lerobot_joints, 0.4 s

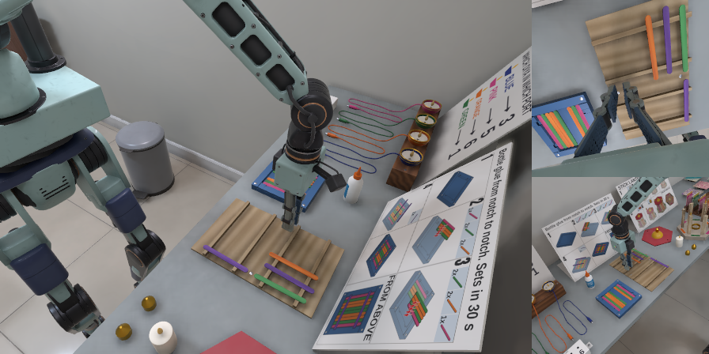R joints -25 58 6 78 -10 45 28, 550 268 55, 0 -5 -100, 12 -99 5, 14. Torso joints 429. Base. Camera 762 -125 606, -42 58 -69, 79 61 3
{"j1.pos": -24.9, "j2.pos": 58.4, "j3.pos": 5.7, "j4.pos": 78.1, "j5.pos": -10.2, "j6.pos": 45.3, "j7.pos": 28.1, "grip.pos": 10, "t1.pos": 429.2, "forward.pos": 0.0, "left.pos": 0.0, "turn_left.pos": 0.0}

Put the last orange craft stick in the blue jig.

{"j1.pos": -16.0, "j2.pos": 61.8, "j3.pos": 7.1, "j4.pos": 72.2, "j5.pos": -9.5, "j6.pos": 47.0, "j7.pos": 19.2, "grip.pos": 10, "t1.pos": 429.2, "forward.pos": 0.0, "left.pos": -0.1, "turn_left.pos": 0.0}
